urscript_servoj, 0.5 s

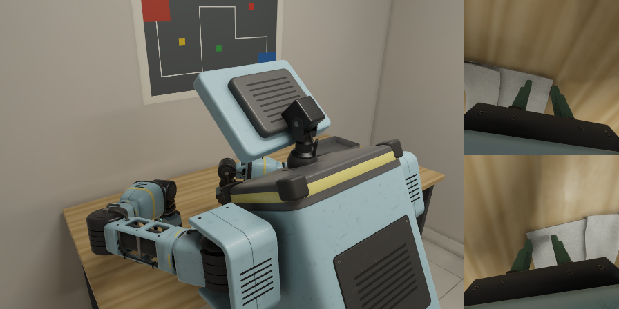R joints 97 18 -75 75 -107 96 137, 563 -98 36, -7 -1 -100, -99 -13 7, 38. L joints 109 31 -94 84 88 -83 -30, 548 167 37, -8 -1 -100, 99 12 -8, 39. Torso joints 408. Base. Camera -377 532 779, 76 -52 -39, -57 -82 -2
servoj([1.6920, 0.3144, -1.3136, 1.3011, -1.8707, 1.6680, 2.3835]) # right
rq_move(167) # right
servoj([1.8943, 0.5338, -1.6484, 1.4594, 1.5380, -1.4521, -0.5203]) # left
rq_move(165) # left
set_torso([0.408])
set_base([0.000, 0.000, 0.0000])

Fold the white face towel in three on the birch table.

servoj([1.7002, 0.2908, -1.3149, 1.2445, -1.8739, 1.6595, 2.3532]) # right
servoj([1.8895, 0.5216, -1.6482, 1.4396, 1.5315, -1.4454, -0.5277]) # left
